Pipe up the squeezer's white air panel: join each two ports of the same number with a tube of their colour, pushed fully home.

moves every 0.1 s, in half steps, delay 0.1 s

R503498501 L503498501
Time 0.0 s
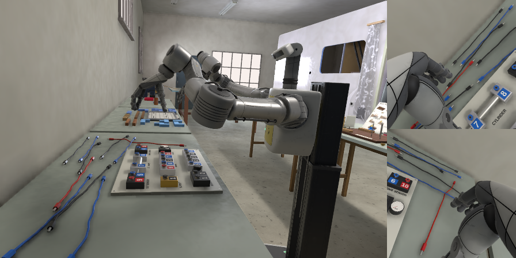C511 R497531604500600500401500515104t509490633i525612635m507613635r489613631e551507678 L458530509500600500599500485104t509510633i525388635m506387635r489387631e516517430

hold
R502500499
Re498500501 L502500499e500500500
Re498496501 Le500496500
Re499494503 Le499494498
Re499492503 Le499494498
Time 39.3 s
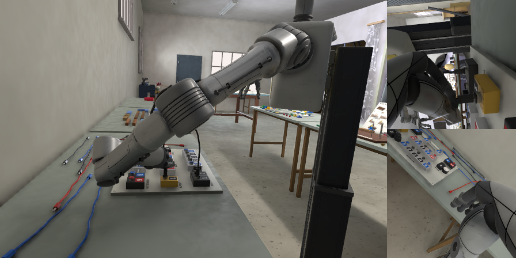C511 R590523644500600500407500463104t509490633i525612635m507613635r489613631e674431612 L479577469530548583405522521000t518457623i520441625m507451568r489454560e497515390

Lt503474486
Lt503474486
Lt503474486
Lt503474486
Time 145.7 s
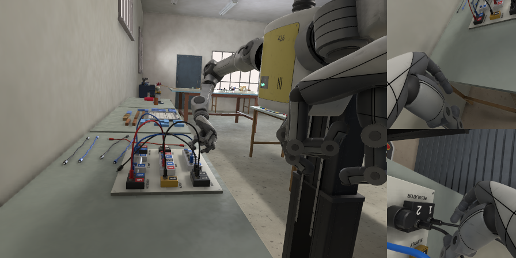C511 R507565491455568442582505443012t516530622i518571624m507547580r489543572e526486604 L537522316500600500581500441012t516469622i518429623m506453580r489456571e632445322

R408410508532448484500
R395418501536444486500
R388436496536442491500
R385454495535440494500
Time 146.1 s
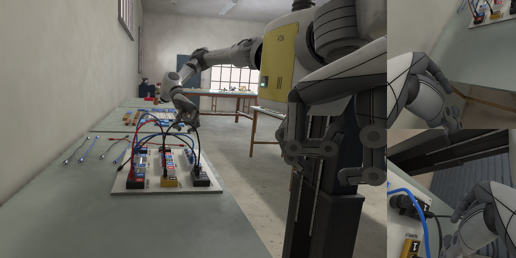C511 R490547493483583447597504476012t516530622i518571624m507547580r489543572e507473594 L536522316500600500581500441012t516469622i518429623m506453580r489456571e631445322

R388484496530438498500
R392512499525436501500
R395544501519434502500e413518372
R398566502513434504500e430524374
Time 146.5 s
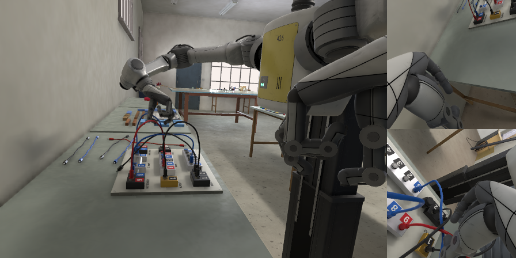C511 R467544494507593463597502523012t516530622i518571624m507547580r489543572e483474571 L536522316500600500581500441012t516469622i518429623m506453580r489456571e632445322

R403584504509436504500e445534378
R408590504507438505500
R417588504508440507500
R426576504510444511500
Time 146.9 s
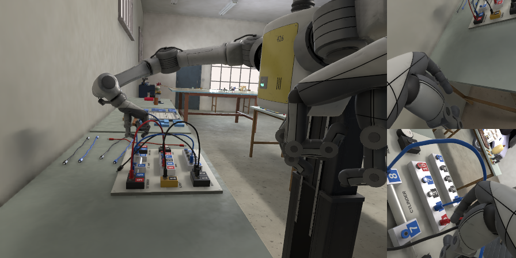C511 R446561495521595475576500565012t516530622i518571624m507547580r489543572e471481545 L536523316500600500581500441012t516469622i518429623m506453580r489456571e632445322

R441558503510450515500
R458540501509456518500
R479538499508466516500
R495544498506478512500
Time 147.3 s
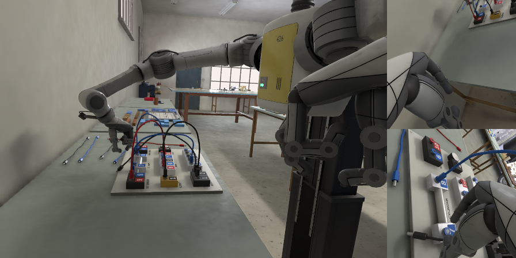C511 R433574496520597489548500588012t516530622i518571624m507547580r489543572e467485528 L536523316500600500581500441012t516469622i518429623m506453580r489456571e632445322

R504542498502488508500
R506532499500494504500
R504518500
hold
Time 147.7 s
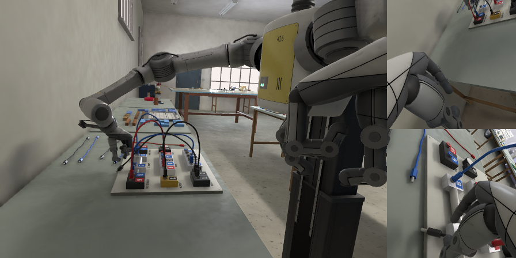C511 R433583495516599493537500593012t516530622i518571624m507547580r489543572e468489525 L536522316500600500581500441012t516469622i518429623m506453580r489456571e632445322

hold
hold
R504508498498500496500
R504516496497500495500
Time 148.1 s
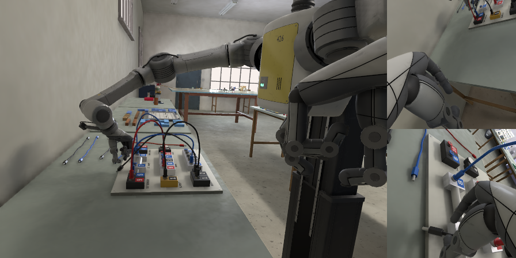C511 R433584495516599493537500593012t516530622i518571624m507547580r489543572e468489525 L536522316500600500581500441012t516469622i518429623m506453580r489456571e632445322

R509518495497500495500
R510516497498500496500t500502500i500498500
R508512498i500498499
R507508501t501510497i502490496m500500498r500500498
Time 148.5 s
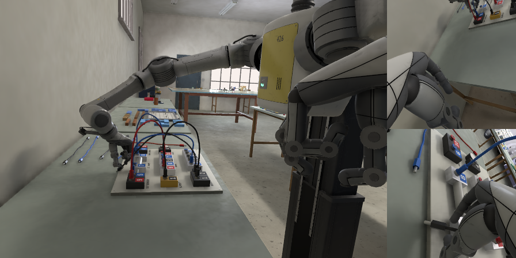C511 R434588494519598492537500593011t517531622i518570624m507547580r489543572e468493523 L536522316500600500581500441012t516469622i518429623m506453580r489456571e632445322

R505504502t500502500i500498500m499500500r500501500
Rt500506499i501495499m500500499r500500499
Rt499498501i499503502m500500501r500500501
Rt500502501i500498501m500500501
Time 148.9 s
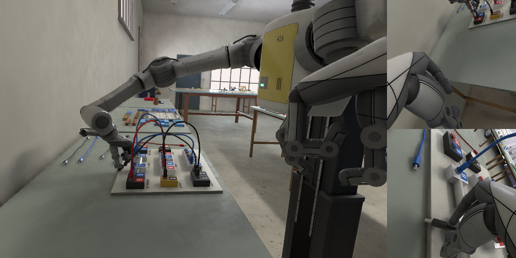C511 R435589494519598492537500593002t518537621i519565622m507547579r489544571e468494522 L536522316500600500581500441012t516469622i518429623m506453580r489456571e632445322

Rt500503501i500497501
hold
Rt501505500i501495500
Rt501505500i501495500
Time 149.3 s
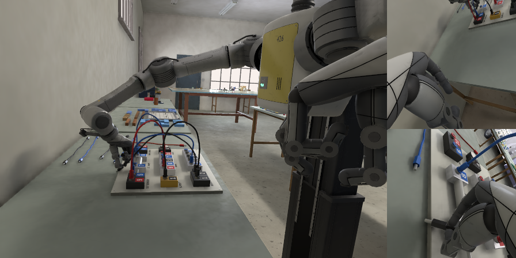C511 R435589494519598492537500593000t518540622i519563624m507547580r489543571e468494522 L536522316500600500581500441012t516469622i518429623m506453580r489456571e632445322

Rt501505500i500495500
Rt501506500i500495500
Rt500504499i500496499
Rt501512495i502489494m500500499r500500499
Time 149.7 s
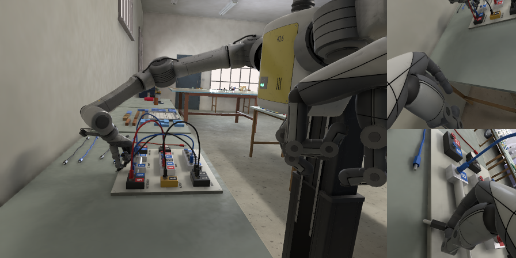C511 R435589494519598492537500593000t518542624i519560625m507547580r489543571e468494522 L536522316500600500581500441012t516469622i518429623m506453580r489456571e632445322

Rt503522489i505479487m500500497r500500497
Rt504528484i506474482m500500496
Rt503523489i505479487r500500497
Rt502517492i503484491m500500497r500500497
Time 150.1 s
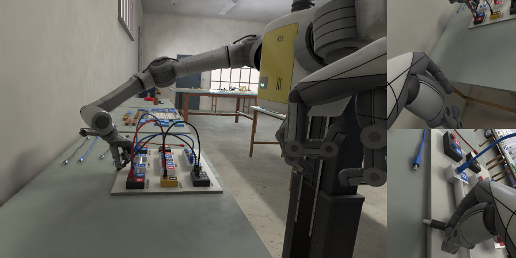C511 R435589494519598492537500593000t518543623i519559624m507547577r489544569e468494522 L536522316500600500581500441012t516469622i518429623m506453580r489456571e632445322

Rt502514494i503486493m500500497r500500497
Rt502514494m500500497r500500497
Rt502514494m500500497r500501497
Rt501513494m500500497r500501497
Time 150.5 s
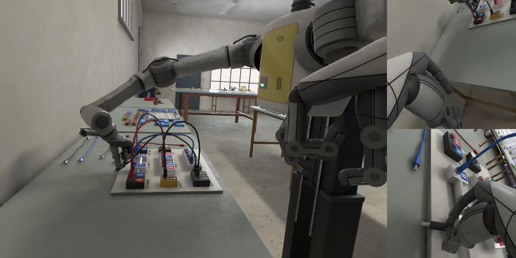C511 R435589494519598492537500593000t519544623i523559625m507547573r489544565e468494522 L536522316500600500581500441012t516469622i518429623m506453580r489456571e632445322

Rt502513494m500500497r500501497
R502488504t502513494m500500497
R500466504500502500500t502513494m500501498r500501498
R504442504500508500500t502513494
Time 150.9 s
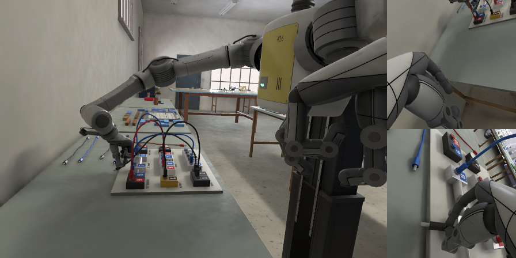C511 R435587494519598492538500593000t519544623i523559625m507547569r489545561e468493523 L536522316500600500581500441012t516469622i518429623m506453580r489456571e632445322

R518424504500512500500t502513494m500502499r500502499
R532410506501518502500t502515493i499485492m500501499
R544398507501522502500t502517492i499483490
R555392506502526499500t502520490i500481488
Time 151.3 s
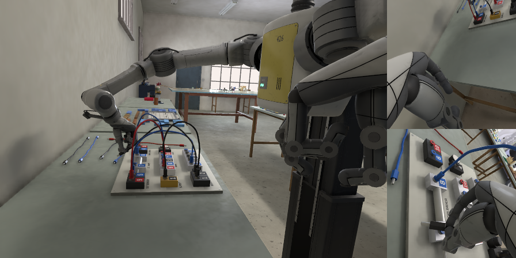C511 R439570494516598491547501588000t518544623i522559625m507549568r489547560e467483531 L536522316500600500581500441012t516469622i518429623m506453580r489456571e632445322

R559392506502528499500t503522489i502479486e509436554
R563394504502530499500t503524487i503477484e509424545 Le494496496
R568398506501532497500t504526485i504475482e514430546
R575406511498534492500t503527486e522448556 Le496504497
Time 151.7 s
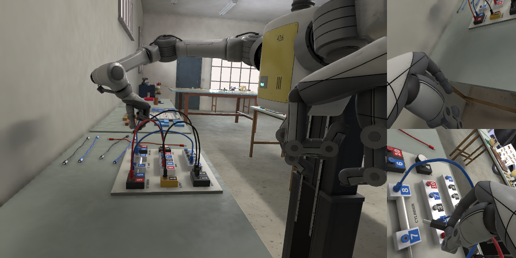C511 R451547495513599489564500576000t518544623i520558624m507549568r489547560e469468544 L536523316500600500581500441012t516469622i518429623m506453580r489456571e632444322

R583416518494536488500t503527486i505476483
R591444530487536479500t503527486
R597480545478536473500t503527486
R594528558469532466500t503527486
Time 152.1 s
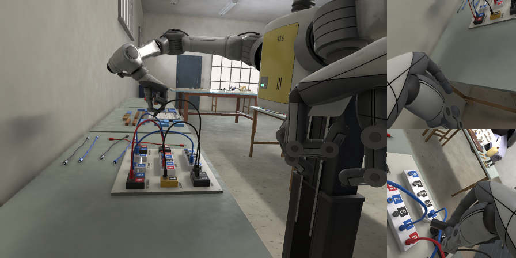C511 R470532498518596479582498557000t518544623i520558624m507549568r489547560e477459559 L536522316500600500581500441012t516469622i518429623m506453580r489456571e632445322

R580562560465526466500t503527486
R569582561461522466500t503527486
R566586559457522468500t503527486
R561578554459522472500t503524487i505478485
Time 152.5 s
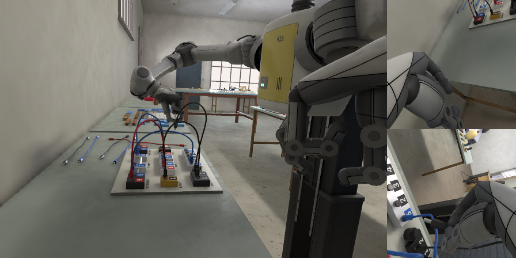C511 R487545510532580450590490543000t518544623i520558624m507549568r489547560e491469581 L536522316500600500581500441012t516469622i518429623m506453580r489456571e632445322

R555566551462522474500t503527486i505476483
R545556545464522478500t503527486
R534550537468520480500t503527486
R524548526475516486500t503527486
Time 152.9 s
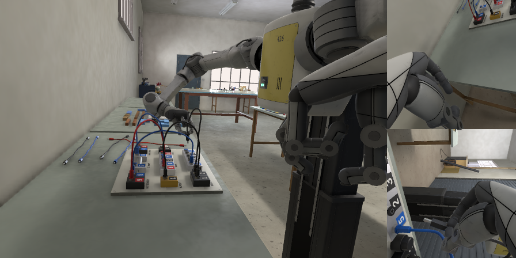C511 R497558519535556425594483531000t518544623i520558624m507549568r489547560e505481592 L537522316500600500581500441012t516469622i518429623m506453580r489456571e632445322

R517552516484510490500t503527486
R512548510490506494500t503527486
R506538504t503525487i504478485
R503524501t503527486i505476483
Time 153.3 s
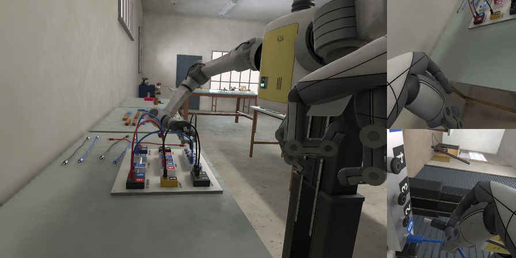C511 R500568522533544416594480526000t518544623i520558624m507549568r489547560e508491593 L536522316500600500581500441012t516469622i518429623m506453580r489456571e632445322

R503510501t503522489i504480487
Rt502516493i503485492m500501499r500500499
Rt502514494i502488493
Rt502514494
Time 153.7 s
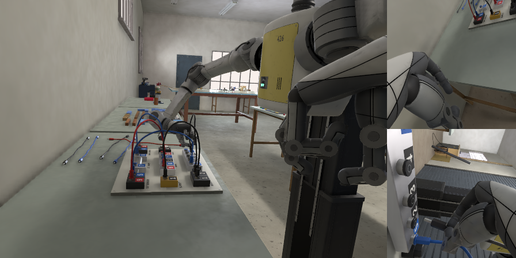C511 R500571522533544416594480526000t518543623i519558624m507549567r489547560e508493592 L536522316500600500581500441012t516469622i518429623m506453580r489456571e632445322

Rt502514494m500499501
R503500501497500508500t502514494r500500501
R503502501495500516500t502514494
R504504503492500520500t502514494
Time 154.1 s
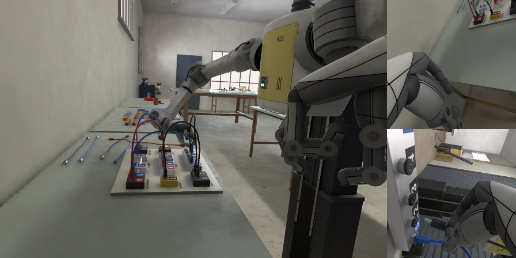C511 R500571522531544416595484526000t518543623i519558624m507548568r489547560e509493592 L536522316500600500581500441012t516469622i518429623m506453580r489456571e632445322

R504504503493500521500t502514494
R504504503494500519500t502514494
R504502503495500516500t502514494
R503500501496500511500t502514494
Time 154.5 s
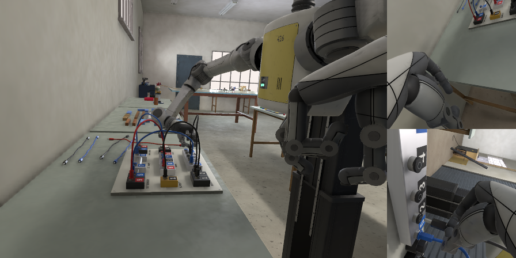C511 R501572522525544414596499527000t518543623i519558624m507548568r489547560e512491595 L536522316500600500581500441012t516469622i518429623m506453580r489456571e632445322

Rt502514494
Rt502514494
Rt502514494
Rt502514494
R501500502t502514494
R501502502t502514494
R503504501502500499500t502514494
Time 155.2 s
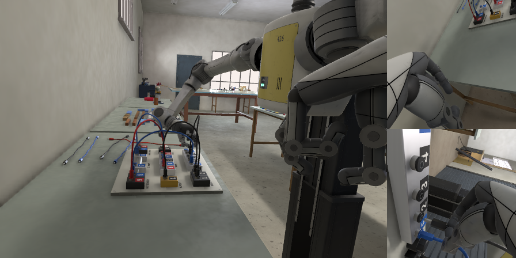C511 R500572522523544413596503527000t518543623i519558624m507548568r489547560e513490596 L536522316500600500581500441012t516469622i518429623m506453580r489456571e632445322

R503504501t502514494
R503504501t502514494
R503506501t502514494
R503506501t502514494
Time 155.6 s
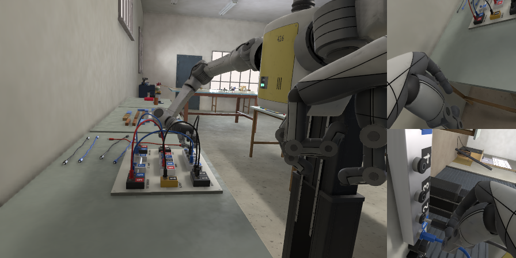C511 R500573522523544414596502527000t518543623i519558624m507548568r489547560e513490596 L536522316500600500581500441012t516469622i518429623m506453580r489456571e632445322

R501506502t502514494
R501504502t502514494
Rt502514494
Rt502514494
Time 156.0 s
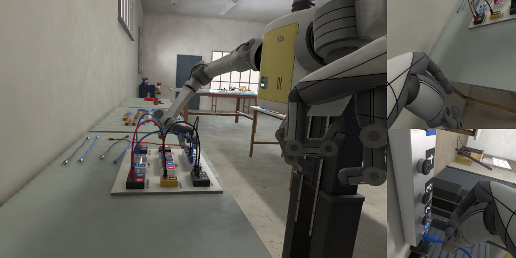C511 R500574522523544414596502527000t518543623i519558624m507548568r489547560e512491595 L536522316500600500581500441012t516469622i518429623m506453580r489456571e632445322

Rt502514494
Rt502514494
R502506499t502514494
R502512499t502514494
R501514502t502517493i503485492
R501514502t502515493i503486492
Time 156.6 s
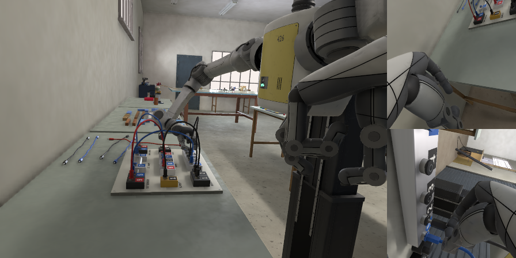C511 R500576522523544414596502527000t518543623i519558624m507548568r489547560e512492595 L536522316500600500581500441012t516469622i518429623m506453580r489456571e632445322

R503516501t502518492i503484491
R503516501t502520490i504482488
R501514502t503523489i505480487
Rt503525487i505478485
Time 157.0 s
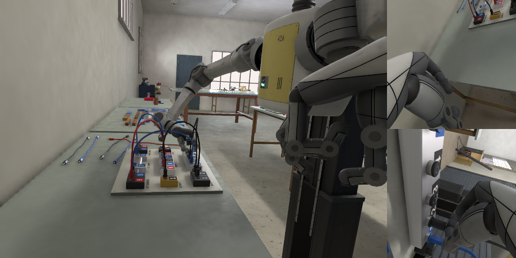C511 R501577522524544413596502527000t518544623i519558624m507548568r489547560e512494594 L537522316500600500581500441012t516469622i518429623m506453580r489456571e632445322

Rt503527486i505476484
Rt503527486
Rt503527486
R501506502t503527486
R501500502t503526487
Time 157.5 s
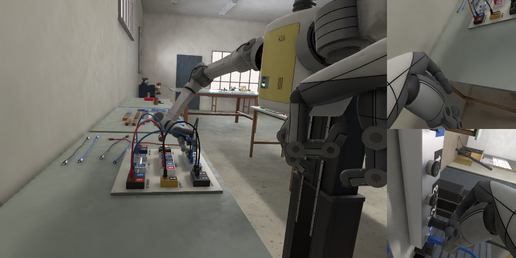C511 R501577522524544413596502527000t518543623i519558624m507548568r489547560e512494594 L537523316500600500581500441012t516469622i518429623m506453580r489456571e631445322

R501498502t502519490i504483488m500500502r500499502
R501498502t500502497i501498496m500500505r500499505
Rt498489499i499510499m500497509r500496508
Rt498487500i498513500m500499509r500498506
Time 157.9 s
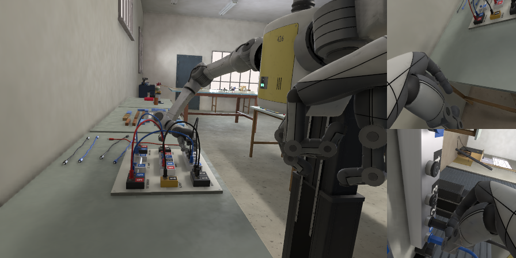C511 R500577522523545414596502527000t518543622i519558623m507548570r489546562e512494595 L536522316500600500581500441012t516469622i518429623m506453580r489456571e632445322

Rt498487501i498512501r500499506
Rt499494501i499505501m500501504r500500504
Rt500499500
R501498502i500499500
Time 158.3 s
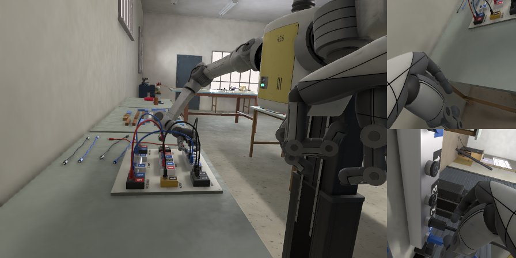C511 R501577522523545414596502527014t516530622i518572624m507547579r489544571e512493595 L536522316500600500581500441012t516469622i518429623m506453580r489456571e632445322

R494488514501504502500e500482504
R485474528504508503500
R472456532511516504500i500499500
R458440528519526502500
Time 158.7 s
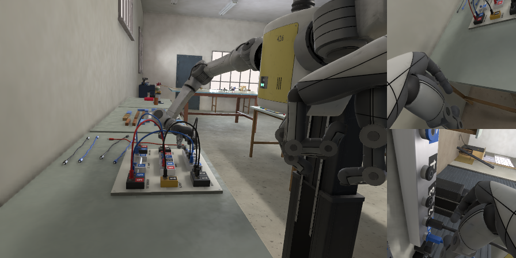C511 R498575525520546414597503524013t516530622i518572624m507547580r489543572e513490596 L536522316500600500581500441012t516469622i518429623m506453580r489456571e632445322

R443422520528538502500
R431412510534546501500
R424408500537552497500
R422408492538554494500
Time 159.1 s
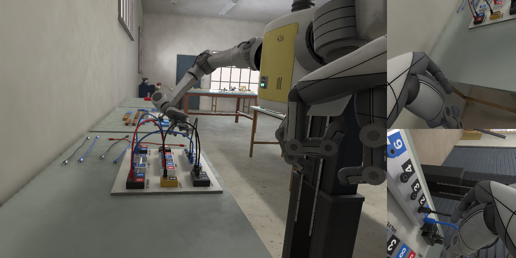C511 R485560529498563422600502499013t516530622i518571624m507547580r489543572e518474601 L536522316500600500581500441012t516469622i518429623m506453580r489456571e632445322

R421410486536554491500
R422410483536556486500
R423414481534554483500
R423418481532554479500
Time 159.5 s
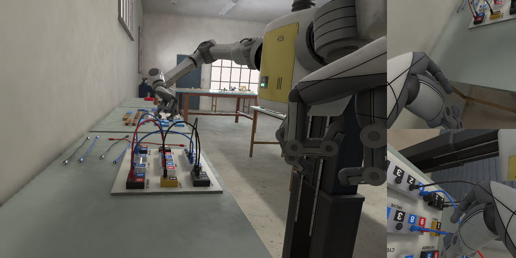C511 R467541528476582449591501459013t516530622i518571624m507547580r489543572e519462601 L536522316500600500581500441012t516469622i518429623m506453580r489456571e632445322

R427426481528550479500e456470471
R434432480525546478500
R444440481519540479500
R453450486515534481500
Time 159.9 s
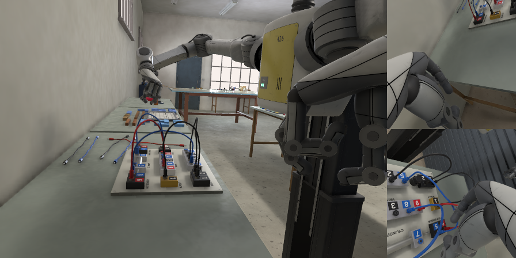C511 R451525525477595478570501429013t516530622i518571624m507547580r489543572e511455595 L536522316500600500581500441012t516469622i518429623m506453580r489456571e632445322

R459460489512528485500
R469468491510522488500
R482480496505512493500
R496492500
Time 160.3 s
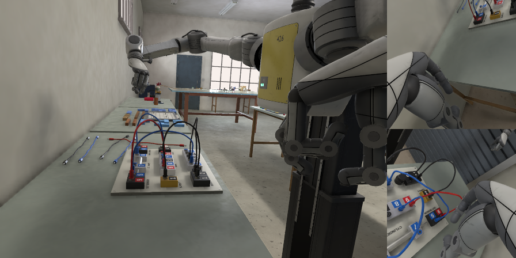C511 R442517522485599491553500415013t516530622i518571624m507547580r489543572e503453590 L536522316500600500581500441012t516469622i518429623m506453580r489456571e632445322

hold
hold
hold
B502494500
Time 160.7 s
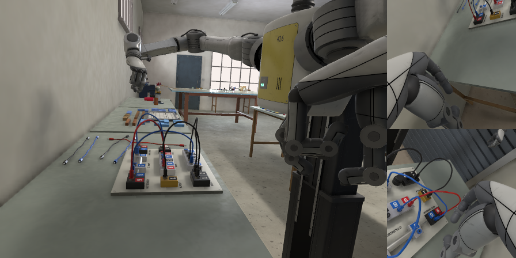C511 R441516522486599492552500415013t516530622i518571624m507547580r489543572e503453589 L536522316500600500581500441012t516469622i518429623m506453580r489456571e632445322

B506483500
B511470500
R496504513 B515458500
B518449499
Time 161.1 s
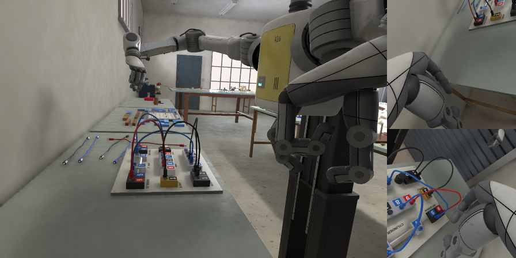C511 R438515527486599493552501415013t516530622i518571624m507547580r489543572e499453595 L534523320500600500581500441012t516469622i518429623m506453580r489456571e628445328

B520444499
R503498501500502500500 B521442499
B520443499
R506496495 B519448499
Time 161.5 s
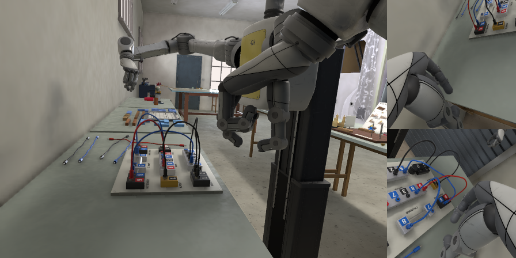C511 R425516551487599492551500414013t516530622i518571624m507547580r489543572e487453617 L520522345500600499581500441012t516469622i518429623m506453580r489456571e616445350

B516456500
B512466500
B508478499
hold
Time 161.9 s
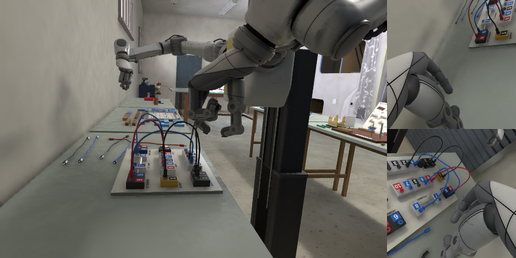C511 R415516570487599492551500414013t516530622i518571624m507547580r489543572e478453636 L510522363500600499581499441012t516469622i518429623m506453580r489456571e606445368

hold
hold
hold
hold
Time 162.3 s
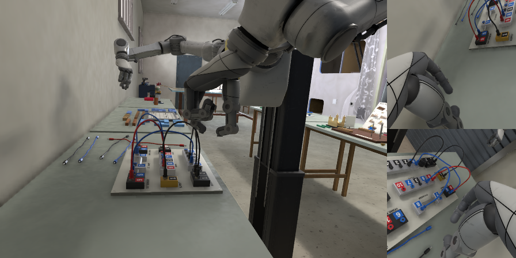C511 R415515571486599493551501414013t516530622i518571624m507547580r489543572e477453638 L509523364500600500581500441012t516469622i518429623m506453580r489456571e605445370

hold
hold
hold
hold
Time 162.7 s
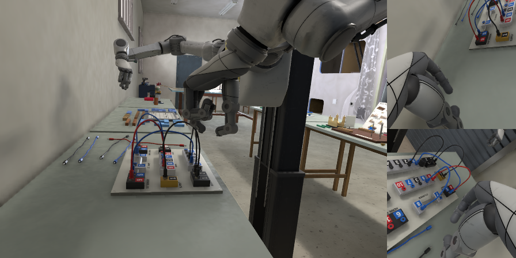C511 R414516572486599492551500414013t516530622i518571624m507547580r489543572e477453638 L509522365500600500581500441012t516469622i518429623m506453580r489456571e604445370

hold
R492498493504510494500
R478500488507520487500
R467504479508528480500
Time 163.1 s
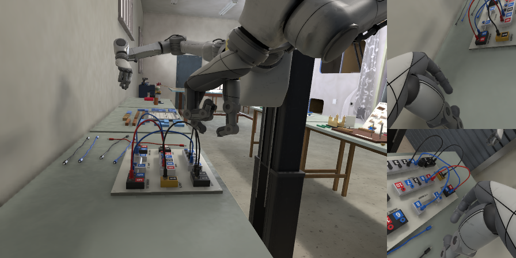C511 R414516571488599494549501413013t516530622i518571624m507547580r489543572e476453637 L509522364500600500581500441012t516469622i518429623m506453580r489456571e605445370

R461510472510538475500
R457522464510546470500
R457540459508554467500
R460562455504558464500
